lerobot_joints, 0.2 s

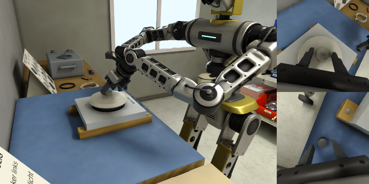R joints 4 81 -21 120 -106 80 -92, 318 -378 37, 0 0 -100, 82 57 0, 52. L joints 57 -2 -60 84 -133 69 5, 481 -176 137, 30 -60 -74, -90 -45 0, 54. Torso joints 441. Base. Camera 778 603 457, -46 -81 -37, -87 49 1
{"right_j1.pos": 3.6, "right_j2.pos": 81.1, "right_j3.pos": -20.9, "right_j4.pos": 119.5, "right_j5.pos": -106.4, "right_j6.pos": 80.0, "right_j7.pos": -91.8, "right_grip.pos": 47, "left_j1.pos": 56.7, "left_j2.pos": -1.6, "left_j3.pos": -60.4, "left_j4.pos": 83.7, "left_j5.pos": -133.2, "left_j6.pos": 69.4, "left_j7.pos": 4.8, "left_grip.pos": 49, "t1.pos": 441.3, "forward.pos": 0.0, "left.pos": 0.0, "turn_left.pos": 0.0}

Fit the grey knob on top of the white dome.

{"right_j1.pos": 2.9, "right_j2.pos": 79.4, "right_j3.pos": -22.1, "right_j4.pos": 118.6, "right_j5.pos": -108.6, "right_j6.pos": 78.9, "right_j7.pos": -92.0, "right_grip.pos": 47, "left_j1.pos": 57.6, "left_j2.pos": 2.6, "left_j3.pos": -58.4, "left_j4.pos": 91.0, "left_j5.pos": -131.0, "left_j6.pos": 74.2, "left_j7.pos": 7.2, "left_grip.pos": 49, "t1.pos": 441.3, "forward.pos": -0.1, "left.pos": 0.0, "turn_left.pos": 0.0}
